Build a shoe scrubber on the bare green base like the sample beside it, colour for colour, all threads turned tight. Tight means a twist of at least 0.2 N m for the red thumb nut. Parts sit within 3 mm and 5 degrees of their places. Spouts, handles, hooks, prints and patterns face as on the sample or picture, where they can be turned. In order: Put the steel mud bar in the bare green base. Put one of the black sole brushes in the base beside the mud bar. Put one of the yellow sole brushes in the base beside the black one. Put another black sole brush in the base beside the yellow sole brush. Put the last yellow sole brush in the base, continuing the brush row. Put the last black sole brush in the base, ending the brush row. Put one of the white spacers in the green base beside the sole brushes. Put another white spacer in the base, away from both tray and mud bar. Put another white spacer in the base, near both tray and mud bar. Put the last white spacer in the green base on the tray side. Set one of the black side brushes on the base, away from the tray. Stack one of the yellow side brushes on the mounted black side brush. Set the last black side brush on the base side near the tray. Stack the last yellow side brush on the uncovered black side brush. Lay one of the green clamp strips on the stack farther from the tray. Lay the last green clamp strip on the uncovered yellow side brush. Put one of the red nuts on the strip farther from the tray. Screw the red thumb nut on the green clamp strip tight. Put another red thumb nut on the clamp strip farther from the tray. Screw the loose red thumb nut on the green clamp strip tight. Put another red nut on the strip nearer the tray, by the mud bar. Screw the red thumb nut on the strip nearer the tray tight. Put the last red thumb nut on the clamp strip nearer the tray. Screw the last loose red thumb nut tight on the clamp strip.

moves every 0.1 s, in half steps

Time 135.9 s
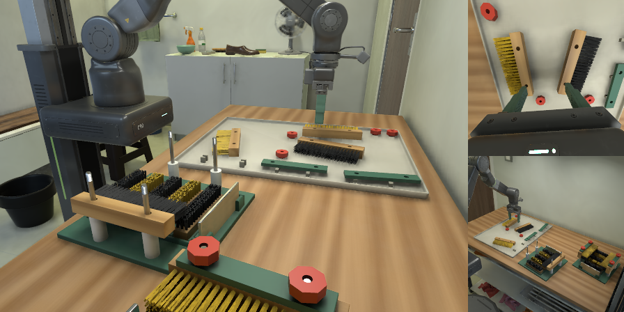C523 R552555456499600500476500403077e488434480

R558520570501498498500
R548518558501496498500
R530518539
R516516518
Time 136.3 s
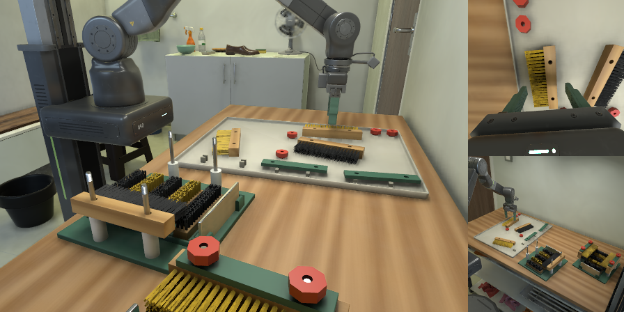C523 R563560469500600500478500403077e495441487

R506506507
hold
R498498499
hold
hold
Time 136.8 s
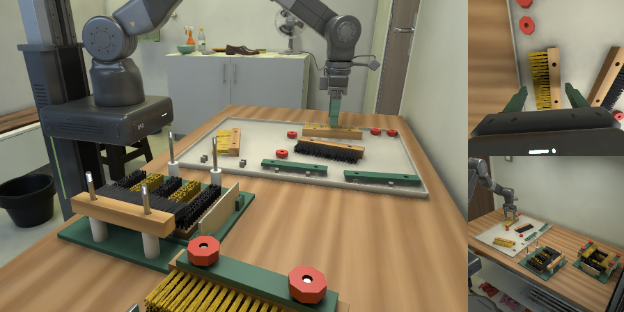C523 R564561470500600500478500403077e496442488

hold
R496500498
R497500496
R497498496
hold
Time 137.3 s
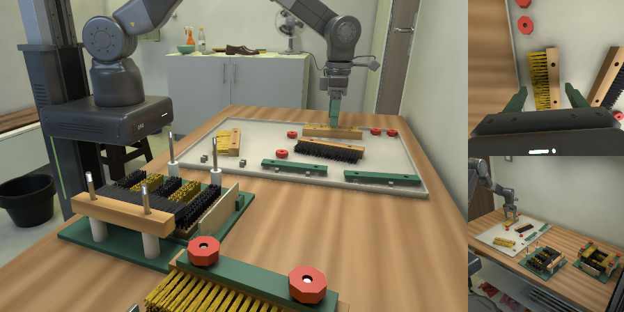C523 R563561469500600500478500403077e496442487

hold
hold
R499508502
R499518502
R497528501
